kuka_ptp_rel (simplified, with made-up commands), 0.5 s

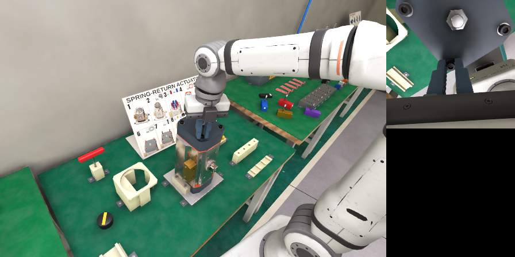R joints -15 -5 116 0 69 36, 408 94 1047, 0 0 -100, -36 -93 0, 12. Torso joints 393. Base. Camera 59 390 1451, 61 -46 -65, -54 -84 8

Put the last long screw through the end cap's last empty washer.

PTP_REL {A1 -0.17, A2 0.00, A3 0.04, A4 -0.22, A5 -0.15, A6 56.53}
GRIP(2.0)
